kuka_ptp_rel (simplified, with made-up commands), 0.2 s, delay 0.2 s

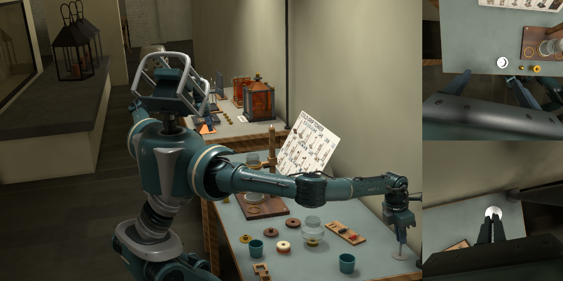R joints 105 75 -118 65 96 -69 16, 468 -625 68, 18 -9 -98, -46 -89 0, 6. L joints 106 69 -76 116 105 -99 13, 400 277 269, 20 -15 -97, -61 -79 0, 92. Torso joints 250. Base. Camera -712 -1252 897, 55 76 -35, 79 -61 -7

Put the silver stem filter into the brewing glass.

R: PTP_REL {A1 3.78, A2 0.88, A3 -0.05, A4 2.61, A5 -1.60, A6 -3.35, A7 1.53}
R: GRIP(0.2)
L: PTP_REL {A1 -0.06, A2 0.01, A3 -0.03, A4 0.04, A5 -0.05, A6 0.07, A7 0.00}
